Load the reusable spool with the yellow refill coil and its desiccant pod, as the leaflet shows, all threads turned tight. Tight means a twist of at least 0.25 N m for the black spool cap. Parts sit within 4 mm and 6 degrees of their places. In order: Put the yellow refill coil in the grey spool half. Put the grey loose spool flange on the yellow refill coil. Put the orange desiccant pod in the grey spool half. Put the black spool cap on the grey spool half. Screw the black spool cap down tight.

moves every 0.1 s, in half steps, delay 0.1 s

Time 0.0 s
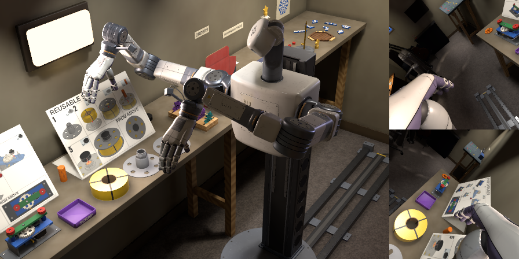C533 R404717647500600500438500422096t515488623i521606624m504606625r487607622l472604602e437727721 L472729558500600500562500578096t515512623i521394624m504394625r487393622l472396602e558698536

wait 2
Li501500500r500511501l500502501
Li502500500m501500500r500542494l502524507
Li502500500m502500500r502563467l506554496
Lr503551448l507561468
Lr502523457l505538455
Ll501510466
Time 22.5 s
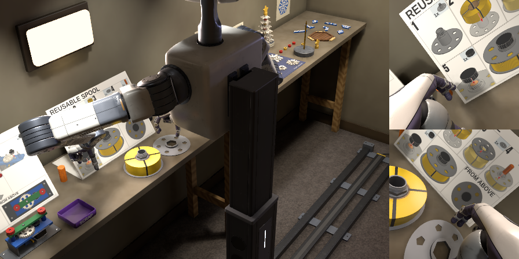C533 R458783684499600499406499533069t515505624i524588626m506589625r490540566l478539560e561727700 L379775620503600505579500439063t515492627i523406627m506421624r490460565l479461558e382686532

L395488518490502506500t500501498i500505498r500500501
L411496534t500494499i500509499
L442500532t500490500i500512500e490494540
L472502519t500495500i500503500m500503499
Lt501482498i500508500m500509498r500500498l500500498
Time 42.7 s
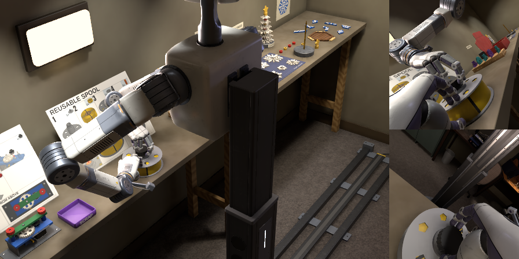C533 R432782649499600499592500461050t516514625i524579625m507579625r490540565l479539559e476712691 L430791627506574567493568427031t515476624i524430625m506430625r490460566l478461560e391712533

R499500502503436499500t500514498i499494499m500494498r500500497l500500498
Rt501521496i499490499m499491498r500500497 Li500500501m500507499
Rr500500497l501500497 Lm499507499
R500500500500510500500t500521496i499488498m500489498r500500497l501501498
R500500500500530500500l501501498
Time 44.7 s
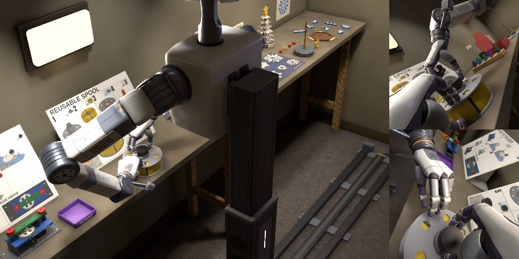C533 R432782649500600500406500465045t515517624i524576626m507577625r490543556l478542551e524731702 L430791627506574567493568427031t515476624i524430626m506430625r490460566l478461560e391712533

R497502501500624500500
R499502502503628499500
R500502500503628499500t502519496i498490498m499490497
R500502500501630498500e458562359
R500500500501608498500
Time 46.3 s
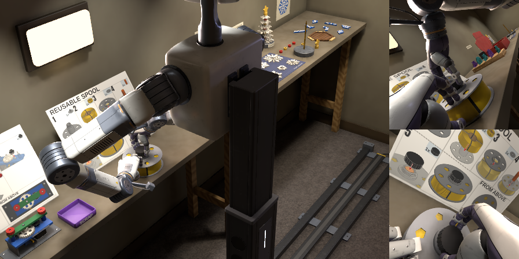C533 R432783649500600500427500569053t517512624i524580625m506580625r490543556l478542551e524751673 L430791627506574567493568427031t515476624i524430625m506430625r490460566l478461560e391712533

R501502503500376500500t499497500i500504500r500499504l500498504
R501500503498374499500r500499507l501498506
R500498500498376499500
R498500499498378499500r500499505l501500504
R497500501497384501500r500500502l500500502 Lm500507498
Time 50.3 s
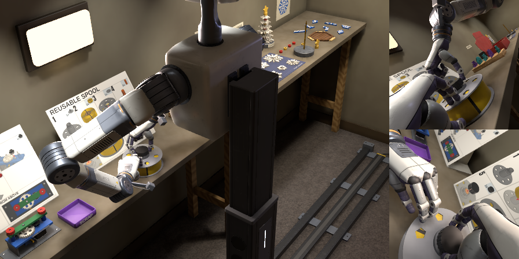C533 R432783650500600499400500502045t514516624i524576625m506576625r490542556l478542551e526740693 L430791627506574567493568427031t515476624i524430626m506430625r490460566l478461560e391712533

R498502499503628499500
R499500497503626499500e456558363
R501500498503590499500
R499500497503546499500
hold
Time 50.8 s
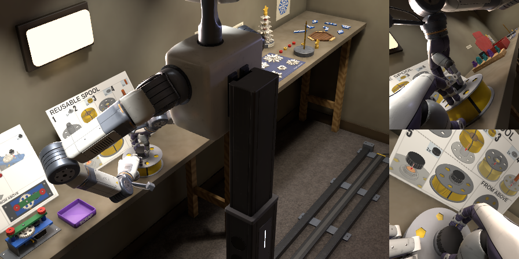C533 R432783650500600499440500580045t515516624i524576625m506576625r490542556l478542551e520752668 L430791627506573568493568427031t515476624i524430626m507430626r490460566l478461560e391712533

hold
hold
R498500499501498498500t502513498i499493499m500494499
R498500499500492500500t500502500i500499500m500499500
R500500500500474500500t500498500i500502500m500502500
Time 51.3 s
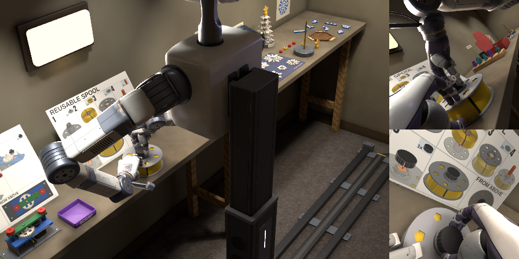C533 R432783650500600500441500581046t515516624i524576625m506576625r490542556l478542551e519752668 L430791627506574568493568427031t515476624i524430626m507430625r490460566l478461560e391712533

R500500500500452500500t500496500i500504500m500504500
R498502499500420500500t500493500i500508500m500507500r500499501l500499501e530468587
R497502501500394500500t500493500i500509500m500508500r500497503
R501502503500378500500t500496500i500505500m500505500r500499506l501498505
R501500503498374499500r500499505l501499503 Lm499507498
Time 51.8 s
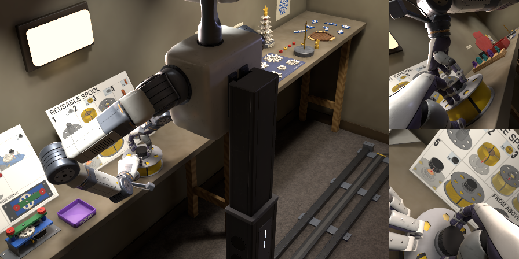C533 R432783649500600501406500535062t515508625i524586626m506585625r490540558l478541552e526743687 L430791627506573568493568427031t515476624i524430626m507430626r490460566l478461560e391712533

R499498502498374499500i500499500l501499506e486404619
R499498502497376501500r500500502
R498500504497386501500r500500502l500499504 Lm500506498
R498500504497394501500r500500502
R498500504498398499500r500500502
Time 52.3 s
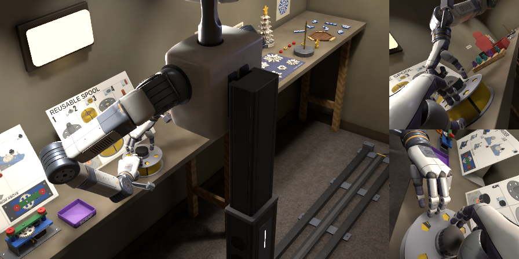C533 R432783649500600501420501441063t515507625i524586626m506586625r490540564l478539559e517721709 L430791627506574567493568427031t515476624i524430626m506430625r490460566l478461560e391712533

R496498503498400499500r500500502
R497498501498398499500
R496498500498390499500 Li500500499
R498500499498382499500
R498498499498374499500e393482449
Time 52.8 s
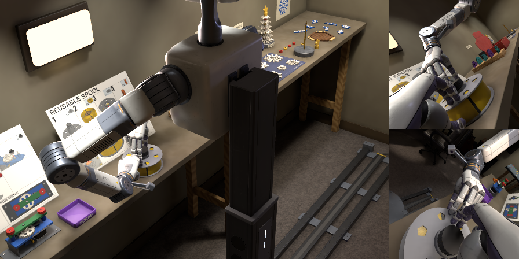C533 R432783650500600500492500400063t515507625i524586626m506586625r490540566l478539560e499715707 L430791627506574567493568427031t515476624i524430625m506430625r490460566l478461560e391712533

R498500499500372500500t500503500i500498500m500498500
R497500501501372498500t501505500m500497500 Lm500506499
R498502499503374499500t500503500i500497500m500497500
R499500502503372499500t500505500i500494500m500497500e415472434 L499508497m500507499
R499500502503378499500t500506500i500496500m500496500r500500499l501500499 Lm500507499
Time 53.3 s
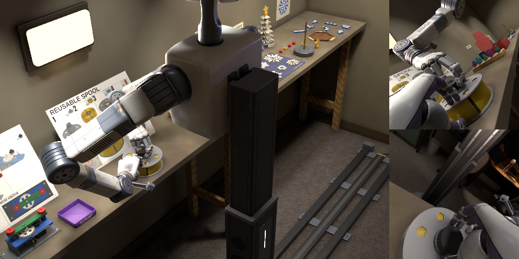C533 R432783649499600499583500444057t515511625i524583626m506583625r490540566l478539560e476710692 L430791627506574567493568427031t515476624i524430625m506430625r490460566l478461560e391712533

R498500504503418499500t500502500i500497500r500501500l501500500
R497500501501462498500t500504500i500495500m500495500
Rt500499500i500495500m500495500r500500501
R501500503500504500500t500503500i500499500m500499500
R499500502502522501500t501511498i499496499m500496498r500500498l500501498
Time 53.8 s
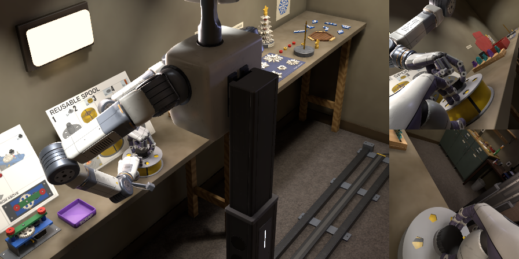C533 R432783649500600499599499488048t515514625i524577626m506577626r490540566l479539560e470708687 L430791627506574567493568427031t515476624i524430625m506430625r490460566l478461560e391712533

R499500502502544501500t501520497i499492499m500493498r500500497l500500497
R500502500500576500500t502522495i499490498m500491497r500500497e536512535 Lm500508498
R500502500500606500500t502522496i499488498m500488498r500500497l501500497
R500500500500622500500r500500497
R500500500500626500500r500500497l501501498e593524568
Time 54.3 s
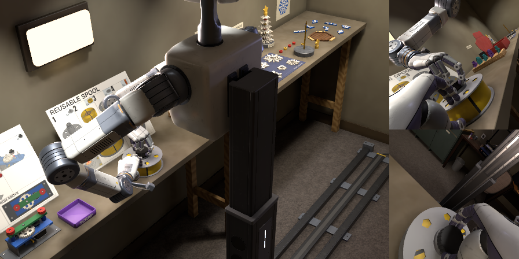C533 R432783649500600501578500437045t514517624i524577625m506577625r490540562l479539556e481711696 L430791627506573568494568427031t515476624i524430625m507430625r490460566l478461560e391712533

R500502500499626502500r500500497l500500498 Lm499508499
R500502500499624502500
R500502500499622502500t503522495r500501497l500500498e601510552
R500502500500618500500
R500502500498610499500e590522523
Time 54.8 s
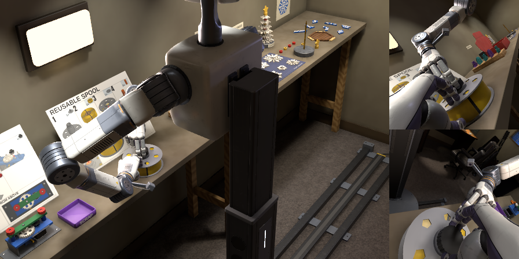C533 R432783649500600501486501401045t514517624i524576625m506577625r490540558l479540553e504715710 L430791627506573568493568427031t515476624i524430625m506430626r490460566l478461560e391712533

R500502500499606502500t503521496r500501499l500501499e590546501 Lm500507498
R500502500500602500500
R501502498502600501500
R499502497500600500500r499501499l500501499
R499502497502610501500 Lm500507498
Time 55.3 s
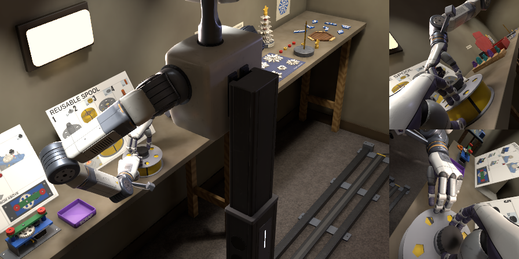C533 R432783649500600500416500446045t514517624i524576625m506577625r490542557l478541552e521726706 L430791627506573568493568427031t515476624i524430625m506430625r490460566l478461560e391712533

R498502499503618499500
R498502499503626499500
R498502499502626501500
R498502499502628501500
R498500499501628498500e458560359
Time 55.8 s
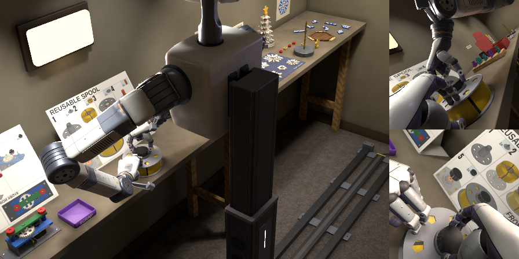C533 R432784649499600499408500540045t514516624i524576625m506576625r490542556l478542551e525747680 L430791627506574568493568427031t515476624i524430625m506430625r490460566l478461560e391712533

R498500499502596496500t504521496i499490498m499490497r500501500
R498500499504550497500
hold
Rt504523495
hold
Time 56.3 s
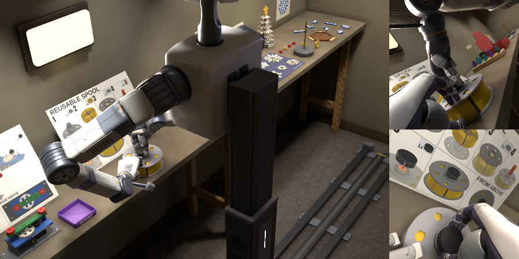C533 R432784650500600500442500581045t515516624i524576625m506576625r490543556l478542551e520752667 L430791627506574568493568427031t515476624i524430625m506430625r490460566l478461560e391712533

hold
R500500500500498500500t503521496
R500500500500492500500t501509499i499496500m500496499
R500500500500476500500t500499500i500501500m500501500
R500500500500454500500t500497500i500502500m500502500
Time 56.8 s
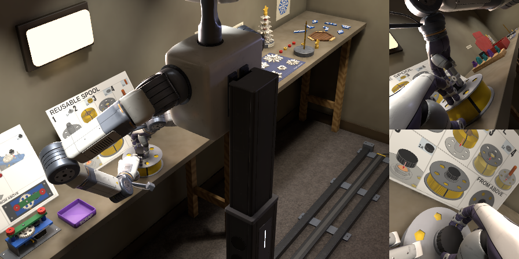C533 R432784649500600500439500579046t516516624i524577625m505577625r490543556l478542551e521752668 L430791627506574568493568427031t515476624i524430625m506430625r490460566l478461560e391712533

R500502500500420500500t500496500i500504500m500504500e530470589
R500502500500392500500t499492500i500508500m500509500r500499502l500499501
R501500503498378499500t499494500r500499504l501498505
R501500503498374499500m501504500r500497505l500499504e507416626
R499500502498376499500i500501500r500499506l500499503
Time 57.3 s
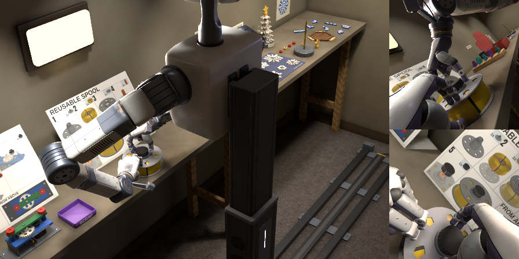C533 R432784649500600501401500515063t515508624i524585625m505586625r490542559l478540554e526739693 L430791627506574568493568427031t515476624i524430625m506430625r490460566l478461560e391712533

R500500500498380499500l500500502
R499500502498386499500r500501503
R498498504497392501500r500500502l501500502 Lm499507499
R496500503497398501500t500501500e426426535
R496500503498398499500r500499501l500500502
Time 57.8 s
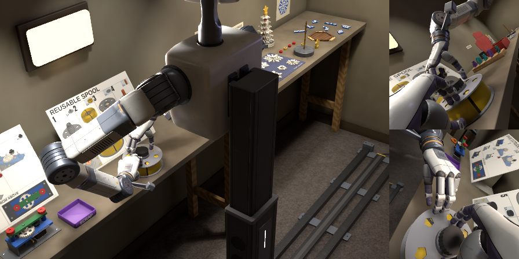C533 R433784649500600501431501428063t515507624i524586625m506586625r490541565l478540557e514719711 L430791627506574568493568427031t515476624i524430625m506430625r490460566l478461560e391712533

R497500501498398499500r500500501l500500502
R497500501498390499500r500500501
R498500499498380499500 Lm500507499
R498500499498374499500
R498500499501374498500e394480440
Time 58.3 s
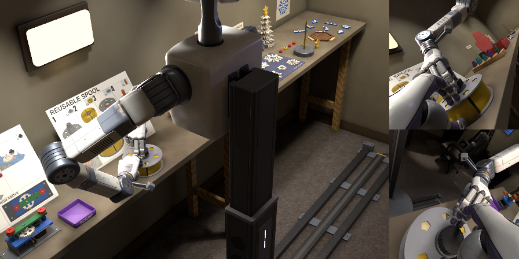C533 R432784649499600500514500401063t515508624i524586625m506586625r490540566l478539559e494714705 L430791627506574567493568427031t515476624i524430625m506430625r490460566l478461560e391712533

R498500499501374498500t500506500i500497500m500497500r500500499
R497498501503372499500t500504500m500496500r500499500 Lm500507498
R499500502501372498500t500501500i500497500m500496500e416472432
R499500502503376499500t500507500i499496500m500496500r500500499
R499500502503416499500t500503500i500497500m500497500r500501500 Lm500507498
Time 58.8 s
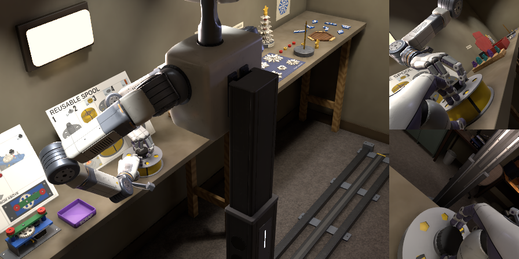C533 R432784649500600499592500462056t515512624i524583625m506582625r490540566l478539559e473708690 L430791627506573568493568427031t515476624i524430625m506430625r490460566l478461560e391712533

Rt500504500i500495500m500495500
Rt500498500i500495500m500495500r500500501
R499502502500504500500i500495500m500495500
R499502502500522500500t500507499i500498499m500498499
R497502501500544500500t500516498i499495499m500494498r500500497l501500498
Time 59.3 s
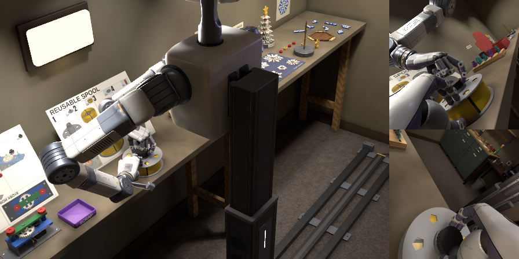C533 R432783649500600499599500486049t515513625i524576626m506576626r490540566l478540559e471708688 L430791627506574567493568427031t515476624i524430625m506430625r490460566l478461560e391712533

R497502501500576500500t501523496i499491499m500490497e536514535
R500502500500604500500r500500497l501500497 Lm500508499
R500500500500620500500t502522496i499488498m499488497r500500497
R500500500500626500500t502521496m499487497r500500497l501500498e589522566
R499502502500626500500r500500497l500500498
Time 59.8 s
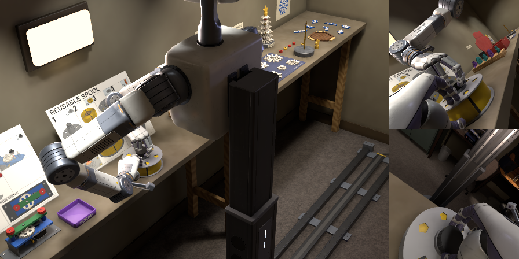C533 R432784649500600500563500422045t515516624i524575625m506576625r490540562l479540556e485713699 L430791627506573568493568427031t515476624i524430625m506430625r490460566l478461560e391712533

R499502502500626500500t503522496m500489497r500500497l500500498
R499502502499620502500e601512552
R501502503499618502500r500501497l500501498
R502500501499610502500e592522523
R502502501500606500500e590544501
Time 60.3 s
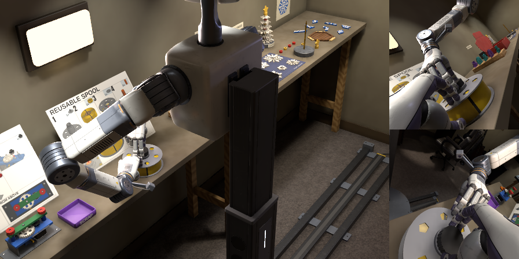C533 R432784649500600500468500405045t515516624i524575625m506576625r490540558l479540553e508716710 L430791627506573568493568427031t515476624i524430625m506430626r490460566l478461560e391712533

R502502501500602500500m500488497r500501499l500501498
R500502500502600501500 Lm500507498
R500502500502600501500e561570454
R500502500502608501500t505521496i498490498r499501499
R499502502502618501500
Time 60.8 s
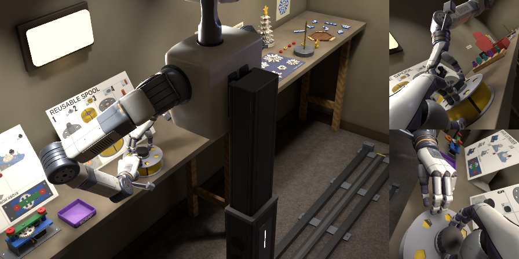C533 R432784649500600499408500461044t514516624i524575625m506576625r490542557l478541551e524731702 L430791627506573568493568427031t515476624i524430625m507430625r490460566l478461560e391712533

R499502502502624501500
R500502500503628499500e495586375
R500500500503614499500 Lm499508498
R500500500503594499500
R500500500503582499500
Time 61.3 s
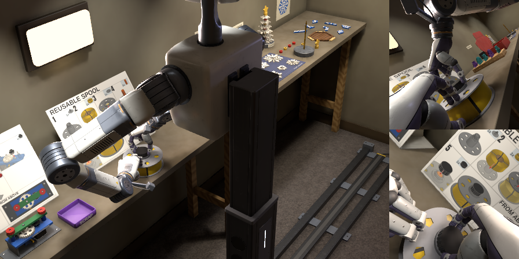C533 R432784649499600499415500553045t515516624i524575625m506576625r490542556l478542551e525749676 L430791627506573568494568427031t515476624i524430625m506430625r490460566l478461560e391712533

R500500500503576499500
R500500500501556498500t508521496m499489497r500501500e469514440
R497500501501530498500t512521497i498492499
Rt515520497i498493499
Rt516520497i498494499m499490498
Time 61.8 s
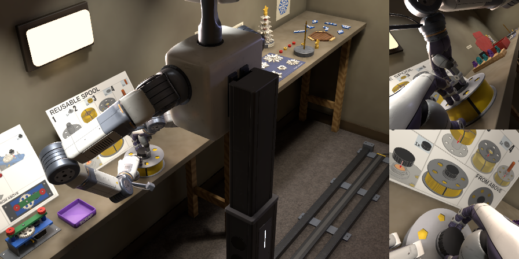C533 R432784649500600500446500584044t508516624i524573625m506576625r490543556l478542551e520753665 L430791627506573568493568427031t515476624i524430625m506430625r490460566l478461560e391712533

Rt516520497m499491498 Lm501508498
Rt510513499i499496500m500494499
R495500502500500500500t501503500i500499500m500499500 L499508497
R496500503500498500500t498499500i500501500m500502500 L499502497t500509500i500491501m500498499
R497500501500496500500t499497500i500504500m500504500 L497488494t500516500i500485500m500489499
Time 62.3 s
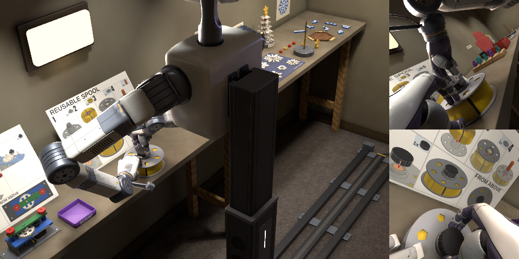C533 R432784649500600499445500584047t508513624i525574625m506576625r490543556l478542551e520753665 L430791627506574567494568427034t515478624i524428625m507429625r490460566l478461560e391712533

R497490501501496498500t501495500i500509500m500507500r500500501l500500501 L494472490m500487499
R500464500t504483499i500520500m500518500r500498503l500499504 L491460488i500493500m500488501
R507436504500496500500t506483499i499518500m500516500r500497504l501497504 L490456481e489460474
R527416517500488500500t505490500r500500505l500499504 L485452469m500497501e492452464
R550412534500478500500t503499501r500500503l500500503 L483448457
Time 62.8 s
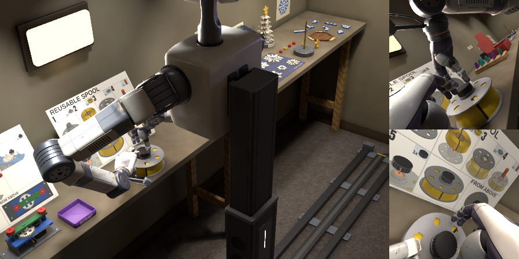C533 R434774651500600500441500581084t514495624i524595625m506595625r490541560l478539555e519752667 L427782623506574567493567426062t515492624i524415626m507415625r490460566l478461560e389704527

R572420548500470500500t501502501r500500502l500500503 L481444447e511444429
R581430553500466500500m500501500r500500502l501500502 L483446443e519446422
R576444548501468498500r500500502l501500502 L482454449e522452430
R560456537501474498500r500500502 L486466463
R531476519r500500502 L493482480
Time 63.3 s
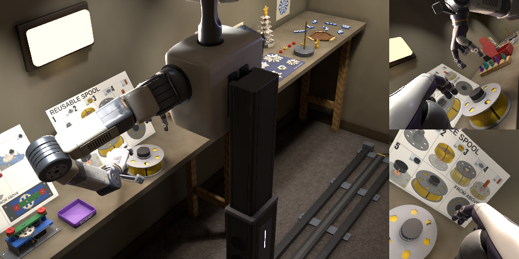C533 R451758661500600500423500564084t514497624i524596625m506596625r490541564l479540559e534746684 L423770611506575566493567426062t515492624i524415626m507415625r490460566l478461560e393692511

R510492507500494500500l500499501 L497494494
Rr500499501
Rr500499501
hold
hold
